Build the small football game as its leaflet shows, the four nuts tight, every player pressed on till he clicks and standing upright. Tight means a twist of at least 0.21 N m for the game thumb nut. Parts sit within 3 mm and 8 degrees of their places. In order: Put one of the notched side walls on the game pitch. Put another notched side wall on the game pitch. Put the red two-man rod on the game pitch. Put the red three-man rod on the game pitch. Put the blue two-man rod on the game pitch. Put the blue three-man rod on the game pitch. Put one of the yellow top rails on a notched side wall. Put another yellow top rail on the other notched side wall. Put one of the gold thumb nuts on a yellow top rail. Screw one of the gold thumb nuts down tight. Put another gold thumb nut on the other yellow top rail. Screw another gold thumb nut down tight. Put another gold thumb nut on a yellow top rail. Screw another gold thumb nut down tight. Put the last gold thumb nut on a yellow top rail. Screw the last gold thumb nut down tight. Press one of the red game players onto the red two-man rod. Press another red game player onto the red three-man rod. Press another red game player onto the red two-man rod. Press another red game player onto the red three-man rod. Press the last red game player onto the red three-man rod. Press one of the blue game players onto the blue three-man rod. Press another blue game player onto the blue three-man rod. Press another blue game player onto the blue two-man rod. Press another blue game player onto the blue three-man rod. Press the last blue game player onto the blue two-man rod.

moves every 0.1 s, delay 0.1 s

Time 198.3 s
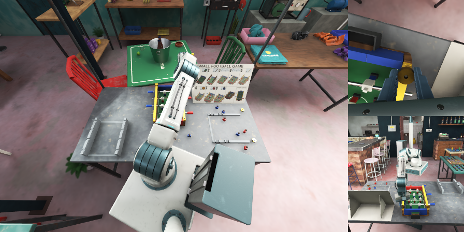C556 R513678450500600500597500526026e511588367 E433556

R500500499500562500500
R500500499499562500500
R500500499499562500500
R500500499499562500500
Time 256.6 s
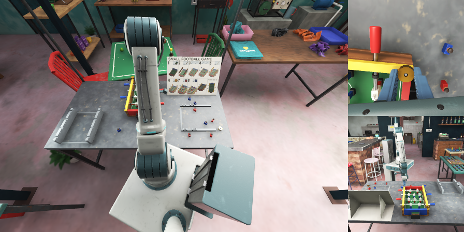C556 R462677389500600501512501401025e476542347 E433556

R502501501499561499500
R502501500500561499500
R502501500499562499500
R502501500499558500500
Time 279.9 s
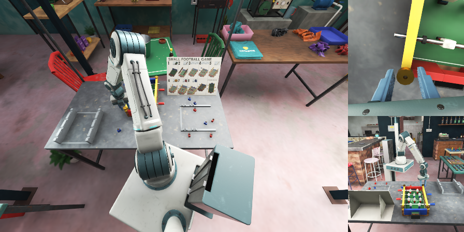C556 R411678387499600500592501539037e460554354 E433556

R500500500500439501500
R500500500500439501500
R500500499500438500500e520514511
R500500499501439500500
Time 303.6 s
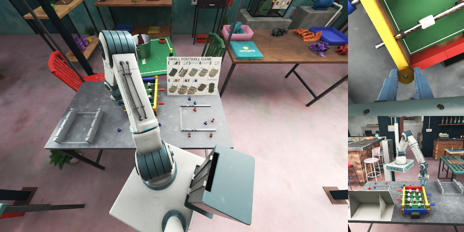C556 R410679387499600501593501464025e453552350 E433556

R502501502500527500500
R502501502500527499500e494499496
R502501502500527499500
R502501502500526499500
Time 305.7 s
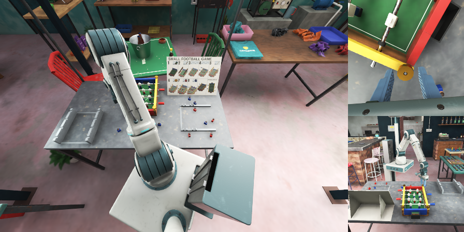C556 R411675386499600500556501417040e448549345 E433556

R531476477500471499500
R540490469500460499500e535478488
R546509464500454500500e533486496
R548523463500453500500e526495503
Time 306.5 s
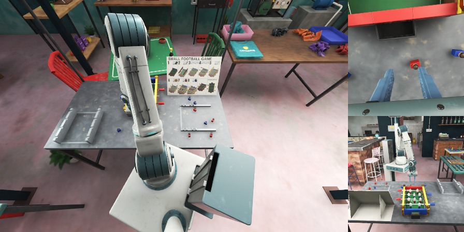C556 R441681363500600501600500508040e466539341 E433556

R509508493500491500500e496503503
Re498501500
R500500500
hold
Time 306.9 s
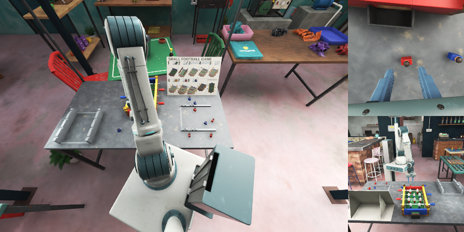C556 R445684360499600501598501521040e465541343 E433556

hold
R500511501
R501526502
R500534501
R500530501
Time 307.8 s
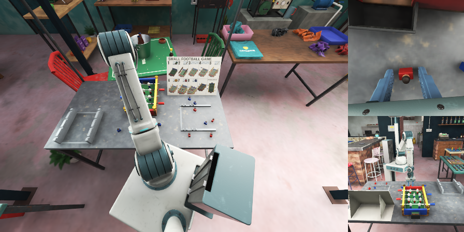C556 R445699361500600501598500520040e452552350 E433556

hold
R500500500500499499471
hold
R500500500500500500500
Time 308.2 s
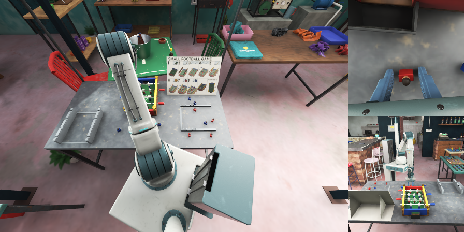C556 R445699361500600501598500521036e451553350 E433556

hold
hold
hold
R500493500
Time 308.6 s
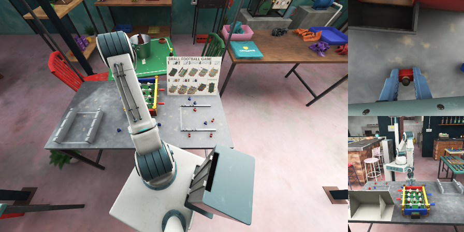C556 R445699361500600501598500521023e451553350 E433556

R500486500
R500473503
R500463508500501500500
R501456524500503500500e555474490
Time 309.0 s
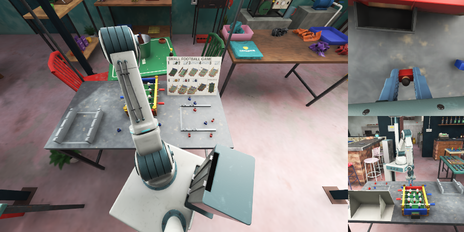C556 R445692362500600501598500521023e456548348 E433556

R501456540500505500500e557483494
R501462556499506500500
R500470563499507500500
R500483565500508500500
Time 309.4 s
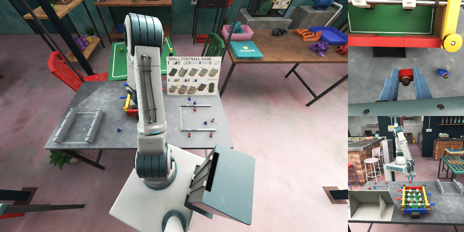C556 R445675379500600501599500513023e476541345 E433556

R500495561500508500500
R500505546501506500500
R500510530
R500508514501501500500
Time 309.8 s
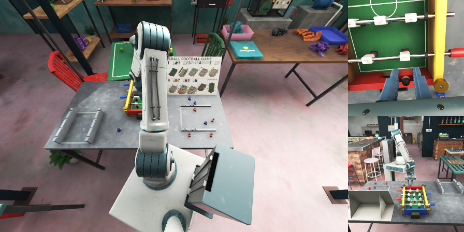C556 R445673400500600500600500504023e481548351 E433556

hold
R500500501
hold
hold
R500501500
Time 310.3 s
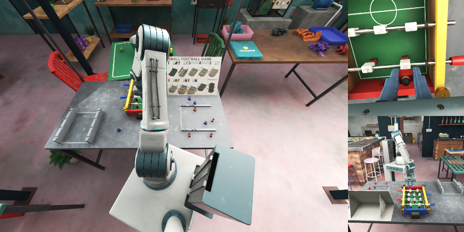C556 R445674403500600501600499503023e481550354 E433556

R500503500500501501500
R499505501500502501500
R499506501500503500500
R499505500
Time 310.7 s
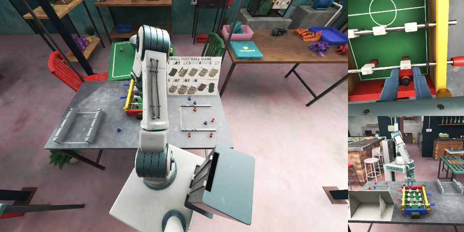C556 R445676403500600501600500502023e481551355 E433556

R500505500e502503502
R501505500
R501506500
R500506500
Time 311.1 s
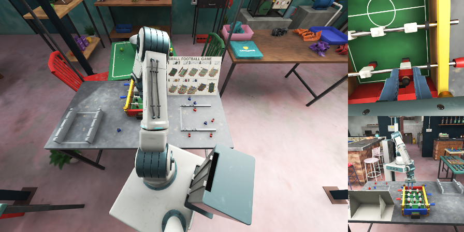C556 R445678403500600501600500500023e480553356 E433556

R500507499
R500506500
R500505500
R500506500
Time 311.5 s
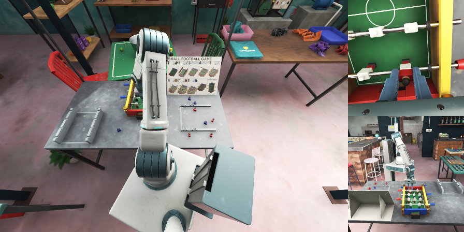C556 R445680403500600501600500500023e480554357 E433556

R500505500
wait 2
R500503500500500500513
R500500500
R500494500
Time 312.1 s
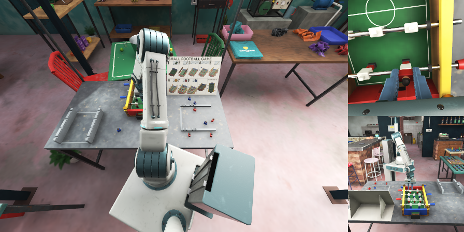C556 R445680403500600501600500500024e480554357 E433556

R500484500
R501473500
R504467500500501500500
R515469499500504500500
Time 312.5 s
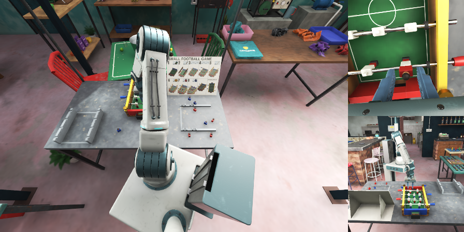C556 R445674403500600501600500500036e481551354 E433556

R530478498500507500500e520484485
R548489498500511500500e527488487
R560497498500514500504e530491488
R566500497500515500500e530493489
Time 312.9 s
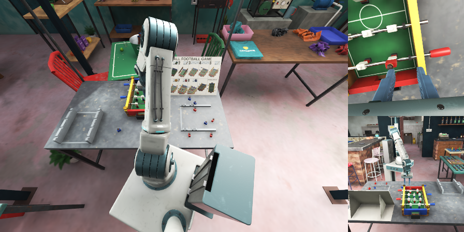C556 R456665403500600501600500491036e488544348 E433556

R567500497500516500500e531495489
R567500497499516500500e531497489
R567500498500516500500e530500489
R568501498500516500500e529501490
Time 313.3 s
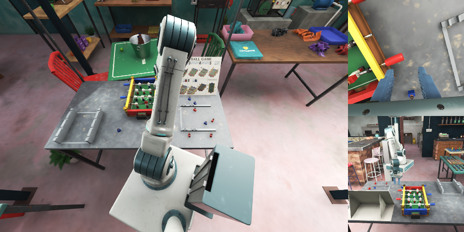C556 R483665402500600501595500470040e501542343 E433556

R568504498500516500500e529504492
R567514498500516500500e530512498
R566525498500516499500e532520503
R565535497500515499500e533527508
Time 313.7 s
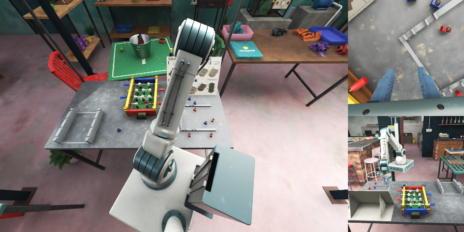C556 R511667401500600501586501449040e513544340 E433556

R560539498500514500500
R546533498500511500500
R530522499500507500500
R514509499
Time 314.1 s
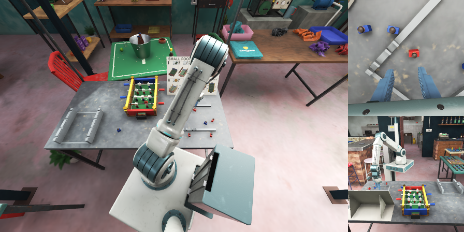C556 R535682400500600500575500433040e525555343 E433556

hold
R500500500
hold
hold
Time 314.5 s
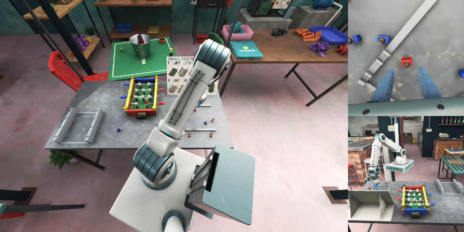C556 R539684400500600501573500432040e528557344 E433556

R500515500
R500530499
R500535499
R500528500
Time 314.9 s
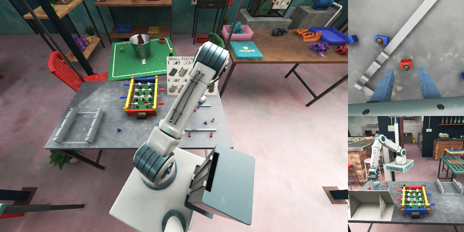C556 R539690400500600500573500432040e528561346 E433556

R500518499
R500512500
hold
hold
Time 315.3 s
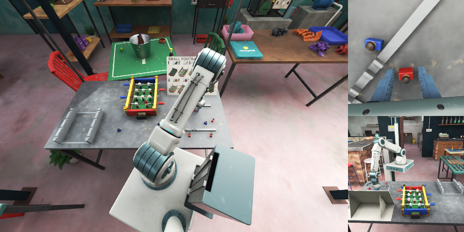C556 R539699399500600500573500432040e529567350 E433556

hold
R500500500500500500472
R500500500
hold
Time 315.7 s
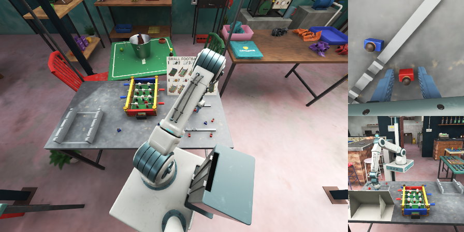C556 R539699400500600501573500432029e529567350 E433556

hold
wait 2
R500494500
R498487500
R492474503500498500500
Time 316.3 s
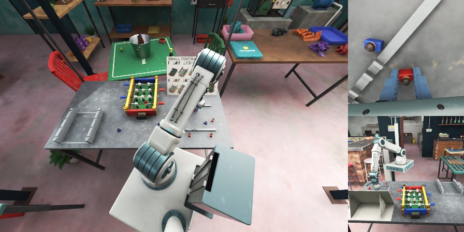C556 R539698399500600500573500432022e529567350 E433556

R483464507500496500500e489475490
R468456514500492500500e481472492
R455456520500489500500e475474496
R445461525500486500500e470479501
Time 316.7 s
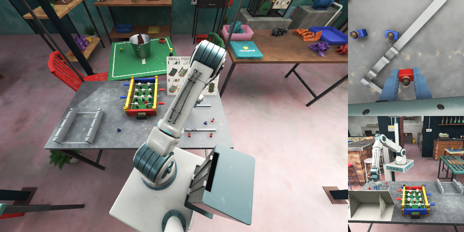C556 R532685402500600501577500436022e524558347 E433556

R441469526500485500500e471487505
R440481526500485500500e472497511
R440491526500485500500e473505516
R440498527500485500500e473510519
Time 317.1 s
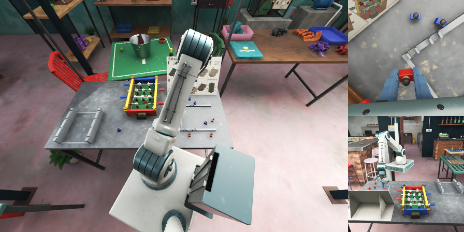C556 R509672413500600501588500452022e512552348 E433556

R440499527500485500500e473513519
R440499527500485500500
R440500526500485500500
R440500527501485500500
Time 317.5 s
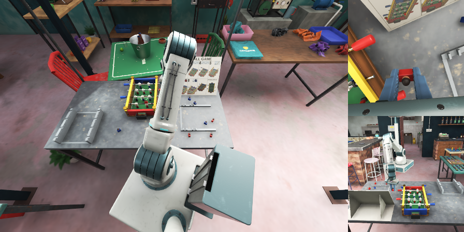C556 R484671423500600501596500472022e501557356 E433556

R440501526501485500500
R443501525500486500500e471526518
R447503523500487500500
R460506518500490501500
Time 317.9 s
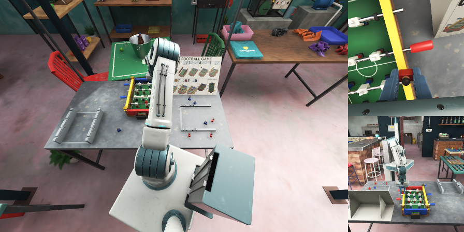C556 R460671434500600501600500493022e488566364 E433556

R474509511501493501500
R488507505
hold
R500500501500500500500
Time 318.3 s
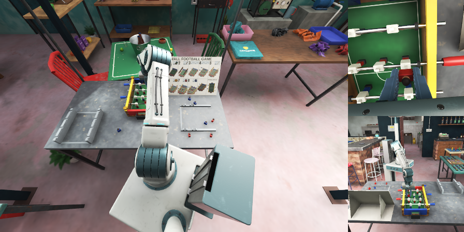C556 R448674439500600501600500503022e481574367 E433556

hold
hold
R500501500
R500503499
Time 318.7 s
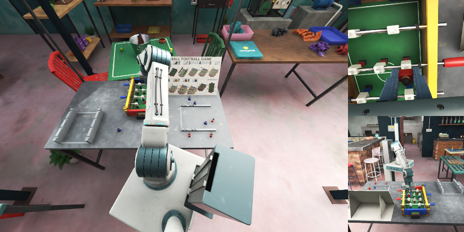C556 R448675439500600501600500503022e481574368 E433556

R500505499
R501506500
R501505500500501499500
R500504500
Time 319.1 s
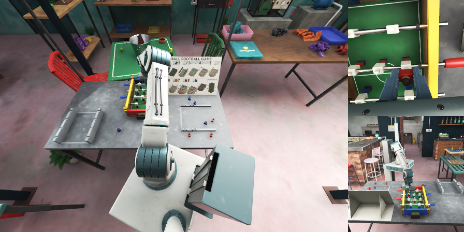C556 R448676439500600501600500503022e481575368 E433556

R500505500500500500500
R500506500
R501506500
R500506500
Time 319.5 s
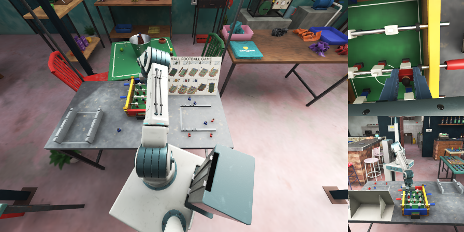C556 R448678439500600501600500503022e480576368 E433556

R500506500
R500506500
hold
R500505500
